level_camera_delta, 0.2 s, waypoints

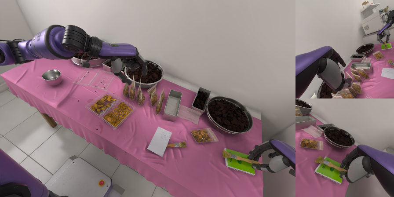R 643 727 258, -17 98 5, 31 0 95, 14, tips 26 61 218, 41 100 219, 11 102 219, -17 75 98, -38 73 89. L -12 518 618, 42 91 2, -83 39 -40, 43, tips 27 -34 216, 27 -130 218, 11 -76 130, -17 -71 116, -37 -68 104. Camera 779, 7 74 67, 99 -10 0

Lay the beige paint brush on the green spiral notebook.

R502514500500501498486t501514496i498492497m500494497r500500500l501500500 L500500500500500500499t500500500i500500500m500500500r500500500l500500500
